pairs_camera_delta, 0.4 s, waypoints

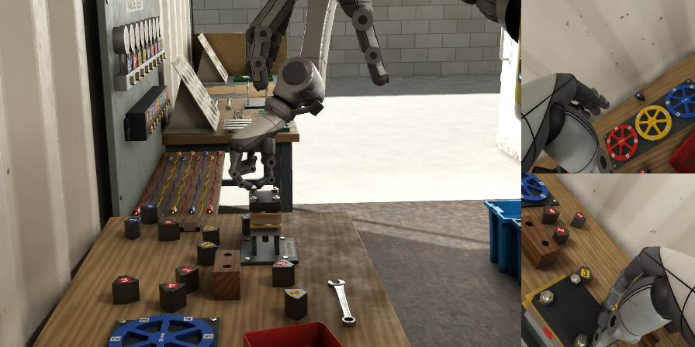R -15 27 1374, 1 97 25, -93 10 -35, 0, tips 18 38 122, 19 61 124, 7 47 73, -11 45 65. L 62 -104 726, 2 97 25, 100 -2 1, 104, tips 9 10 133, 25 -112 135, 6 -113 135, -11 -113 131. Base. Camera 1349, -2 -97 -25

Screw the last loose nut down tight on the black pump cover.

R: position x=-1 y=+2 z=+2 rotation rx=+0.6 ry=+35.0 rz=+9.7 thumb thumb_x=+2 thumb_y=+13 thumb_z=-4 index index_x=+1 index_y=-10 index_z=-4 middle middle_x=+0 middle_y=+1 middle_z=-3 ring ring_x=+0 ring_y=+2 ring_z=-3 | L: position x=+0 y=+0 z=+1 rotation rx=-0.1 ry=+0.0 rz=+0.0 | base forward=+0 left=+0 turn_left=+0.0
